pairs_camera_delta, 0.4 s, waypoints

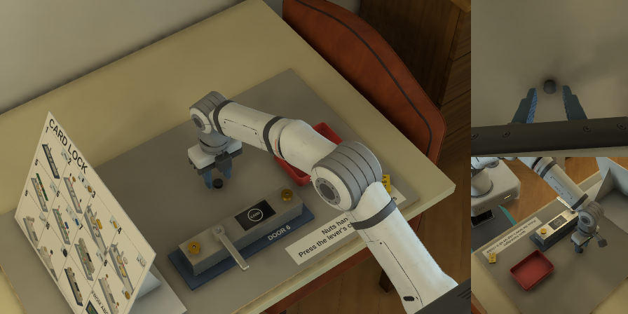R -40 47 1779, 4 62 79, 84 -44 31, 38. Camera 2261, -3 -61 -79

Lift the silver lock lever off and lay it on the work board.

position x=+12 y=+58 z=-137 rotation rx=+1.4 ry=-1.0 rz=+0.1 grip=-3
